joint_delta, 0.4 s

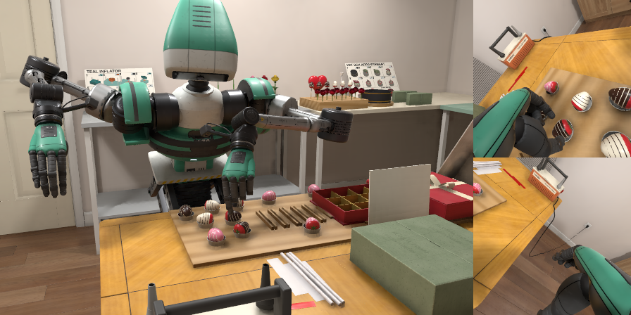R joints 68 127 -44 130 106 -47 15, 428 -415 134, 0 0 -100, 100 0 0, 96, tips 15 -12 123, 21 106 124, 4 106 125, -13 107 122, -28 104 102. L joints 101 33 -79 116 57 -76 53, 519 -28 57, 0 0 -100, -86 51 0, 19, tips 15 -23 125, 15 -70 125, 7 -43 74, -10 -41 66, -22 -39 60. Torso joints 101. Base. Camera 1442 -349 435, -91 33 -25, 34 94 -1

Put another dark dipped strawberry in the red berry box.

L492501494503486504508500t500500500i500500500m500500500r500500499l500500500 B500500500
